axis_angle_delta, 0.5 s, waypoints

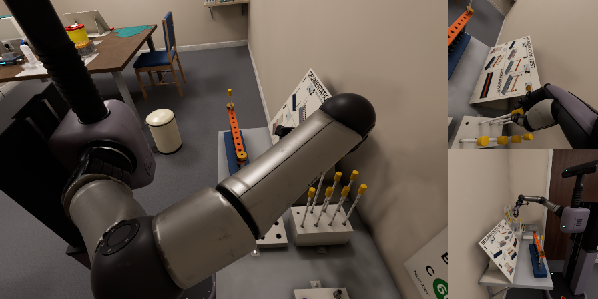R 542 -161 1074, 0 0 -100, 67 74 0, 5, tips 13 29 104, 20 46 105, 5 47 105, -8 34 50. Base. Camera 310 -466 1437, 4 74 -67, 99 -14 -9

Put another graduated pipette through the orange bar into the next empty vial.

position: -1.5 4.2 9.0; rotation: 0.03 0.04 -1.00 3.2; gripper: 0.0; thumb: 0.1 0.8 -0.2; index: -0.1 -0.4 -0.1; middle: 0.0 -0.4 -0.2; ring: 0.0 0.1 -0.3
base: 0.0 0.0 0.0
